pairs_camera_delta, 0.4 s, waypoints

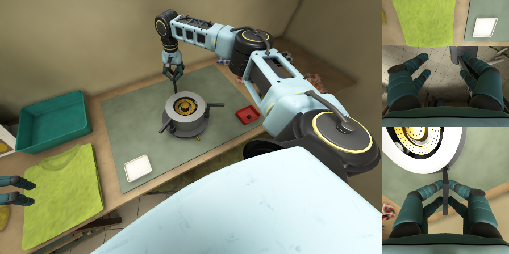R -78 -247 669, 1 49 87, -100 -8 5, 3, tips 18 -9 130, 19 10 131, -19 10 131, -19 -10 130. L -407 169 306, 2 50 87, 89 -41 22, 62, tips 19 39 131, 19 -39 131, -19 -39 131, -19 39 131. Base. Head -34 59. Camera 664, 0 -51 -86

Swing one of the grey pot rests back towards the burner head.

R: position x=+13 y=+9 z=-2 rotation rx=+0.3 ry=+29.3 rz=+48.4 grip=-3 thumb thumb_x=+0 thumb_y=+27 thumb_z=-18 index index_x=+0 index_y=-41 index_z=-33 middle middle_x=+0 middle_y=-40 middle_z=-33 ring ring_x=+0 ring_y=+39 ring_z=-31 | L: position x=+0 y=+0 z=+0 grip=-1 thumb thumb_x=+0 thumb_y=+0 thumb_z=+0 index index_x=+0 index_y=+0 index_z=+1 middle middle_x=+0 middle_y=+0 middle_z=+0 ring ring_x=+0 ring_y=+0 ring_z=+0 | base forward=+0 left=+0 turn_left=+0.0
